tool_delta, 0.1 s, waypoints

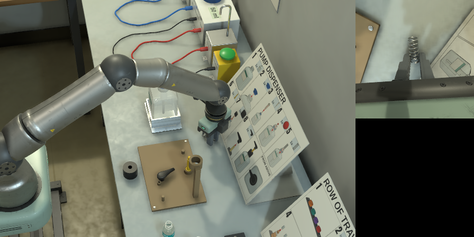R 156 1514 1229, 0 100 0, 69 0 73, 17. Base. Camera 1529, 2 75 66, 100 -3 0

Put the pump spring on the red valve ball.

R500499431500472500483 B500500500
